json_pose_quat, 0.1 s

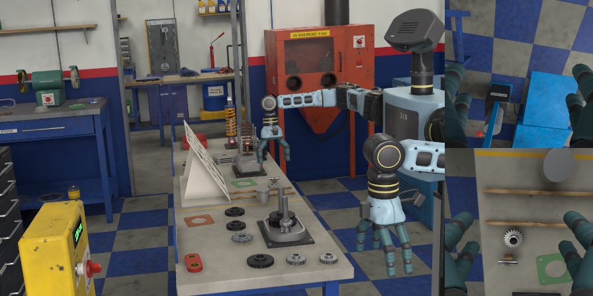R 347 -586 943, 1 16 -99, 100 -4 0, 92, tips 19 -55 131, 19 54 131, -19 54 131, -19 -54 131. L 412 489 1012, 0 0 -100, -7 100 0, 110, tips 19 63 131, 19 -63 131, -19 -63 131, -19 63 131. Base. Camera 890 1454 1517, -16 -96 -24, -98 18 -7
{"right": {"position": [0.347, -0.586, 0.943], "rotation": [0.054, -0.720, -0.690, -0.057], "gripper": 0.092, "thumb": [0.019, -0.055, 0.131], "index": [0.019, 0.054, 0.131], "middle": [-0.019, 0.054, 0.131], "ring": [-0.019, -0.054, 0.131]}, "left": {"position": [0.412, 0.489, 1.012], "rotation": [0.001, -0.033, 0.999, 0.001], "gripper": 0.110, "thumb": [0.019, 0.063, 0.131], "index": [0.019, -0.063, 0.131], "middle": [-0.019, -0.063, 0.131], "ring": [-0.019, 0.063, 0.131]}, "base": [0.000, 0.000, 0.000]}

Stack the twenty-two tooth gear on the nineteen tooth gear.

{"right": {"position": [0.336, -0.640, 0.894], "rotation": [0.009, -0.733, -0.680, -0.012], "gripper": 0.093, "middle": [-0.019, 0.055, 0.131]}, "left": {"position": [0.412, 0.489, 1.011], "rotation": [0.000, -0.183, 0.983, 0.001], "thumb": [0.019, 0.063, 0.132], "index": [0.019, -0.064, 0.131], "ring": [-0.019, 0.064, 0.131]}}
